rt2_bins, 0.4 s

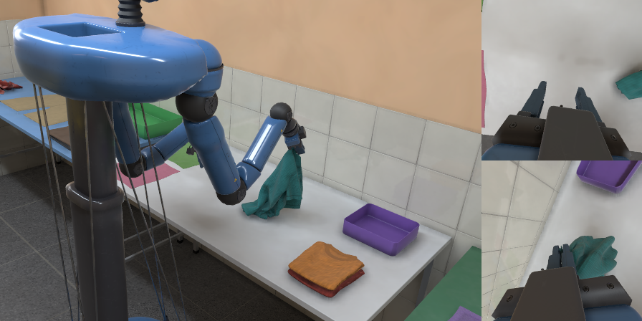R 626 -204 291, 64 0 -77, -62 -60 -51, 7. L 510 169 125, 25 -1 -97, -2 -100 0, 59. Base. Camera -753 -1111 953, 69 60 -40, 67 -74 5

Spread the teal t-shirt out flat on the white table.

0 128 123 132 131 126 122 236 128 129 129 128 126 128 94 128 128 128
